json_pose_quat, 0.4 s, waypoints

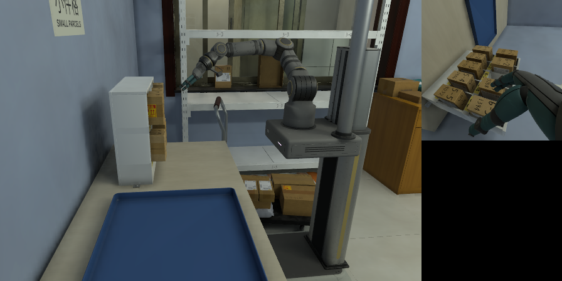R 539 -99 296, 70 -20 -69, 27 96 -1, 77, tips 12 -6 105, 18 85 106, 4 84 106. Base. Camera 584 1210 527, -11 -93 -34, -99 12 1
{"arm": {"position": [0.539, -0.099, 0.296], "rotation": [0.390, 0.124, 0.910, -0.057], "gripper": 0.077, "thumb": [0.012, -0.006, 0.105], "index": [0.018, 0.085, 0.106], "middle": [0.004, 0.084, 0.106]}, "base": [0.000, 0.000, 0.000]}

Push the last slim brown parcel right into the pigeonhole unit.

{"arm": {"position": [0.523, -0.098, 0.303], "rotation": [0.389, 0.123, 0.911, -0.056], "gripper": 0.080, "thumb": [0.012, -0.007, 0.104], "middle": [0.004, 0.086, 0.106]}}
